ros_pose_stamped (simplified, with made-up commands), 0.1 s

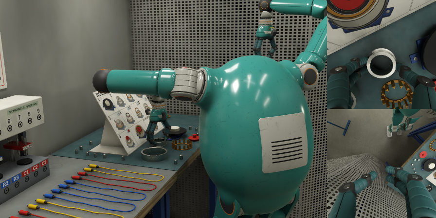R 324 -297 365, 1 -1 -100, 6 100 -1, 19, tips 0 -19 145, 12 17 146, -12 17 146. L 384 216 25, 1 1 -100, 35 -94 -1, 58, tips 0 39 145, 12 -37 147, -12 -36 147. Base. Camera -1209 794 577, 91 -34 -24, -36 -93 -3
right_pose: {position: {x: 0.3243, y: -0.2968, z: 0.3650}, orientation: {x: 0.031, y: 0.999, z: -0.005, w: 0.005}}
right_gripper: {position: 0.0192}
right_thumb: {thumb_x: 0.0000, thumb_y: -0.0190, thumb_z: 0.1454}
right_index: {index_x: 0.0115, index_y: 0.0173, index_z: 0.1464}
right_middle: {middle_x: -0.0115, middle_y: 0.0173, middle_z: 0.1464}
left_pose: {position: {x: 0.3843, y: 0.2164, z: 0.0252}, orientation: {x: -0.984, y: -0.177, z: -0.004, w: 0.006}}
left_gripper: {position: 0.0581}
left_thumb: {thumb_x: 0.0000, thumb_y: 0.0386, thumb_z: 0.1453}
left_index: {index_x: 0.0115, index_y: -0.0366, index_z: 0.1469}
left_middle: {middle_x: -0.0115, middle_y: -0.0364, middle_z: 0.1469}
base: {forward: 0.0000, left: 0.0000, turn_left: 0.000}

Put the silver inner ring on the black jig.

right_pose: {position: {x: 0.3243, y: -0.2968, z: 0.3649}, orientation: {x: 0.031, y: 0.999, z: -0.005, w: 0.005}}
right_gripper: {position: 0.0193}
right_thumb: {thumb_x: 0.0000, thumb_y: -0.0187, thumb_z: 0.1449}
right_index: {index_x: 0.0115, index_y: 0.0177, index_z: 0.1472}
right_middle: {middle_x: -0.0115, middle_y: 0.0177, middle_z: 0.1472}
left_pose: {position: {x: 0.3887, y: 0.2111, z: 0.0386}, orientation: {x: -0.984, y: -0.177, z: -0.004, w: 0.005}}
left_gripper: {position: 0.0431}
left_thumb: {thumb_x: 0.0000, thumb_y: 0.0245, thumb_z: 0.1432}
left_index: {index_x: 0.0115, index_y: -0.0252, index_z: 0.1456}
left_middle: {middle_x: -0.0115, middle_y: -0.0250, middle_z: 0.1456}
